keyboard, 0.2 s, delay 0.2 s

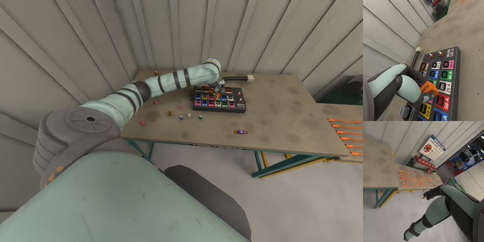R 583 198 -63, 0 100 0, 87 0 50, 81, tips 13 -10 103, 18 89 104, 3 90 105. L 176 464 477, -1 100 -1, -70 -1 -72, 19, tips 13 -22 104, 17 -53 106, 3 -54 105. Base. Camera 575, -2 83 55, 100 3 0

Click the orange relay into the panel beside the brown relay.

L> d3 w26 q8 x15 thumb -2 0 0
